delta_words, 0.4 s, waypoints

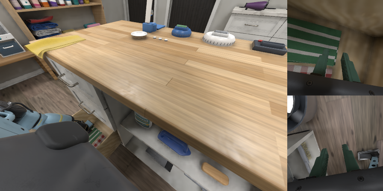R 393 535 -319, 1 100 -1, -57 0 -82, 31. L -427 761 365, -18 89 42, 55 -26 79, 28. Base. Head 35 46. Camera 1009, 0 72 69, 100 0 0

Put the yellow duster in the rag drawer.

L left 23 up 85 near 66 tipnear 4 tipleft 3 open 4 B500500500
